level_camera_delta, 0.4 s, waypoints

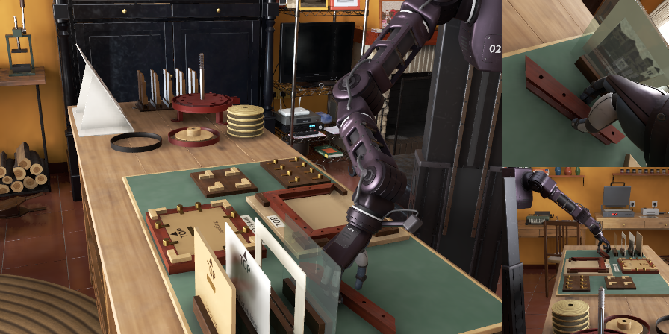R 181 534 810, 11 99 7, -84 14 -52, 38, tips 12 14 104, 20 64 105, 5 64 105, -8 33 55, -18 33 50. Base. Camera 568, 1 35 94, 100 -2 0

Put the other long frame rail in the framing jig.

R500506500500500500501t500500500i500501499m500500500l500500499 B500500500
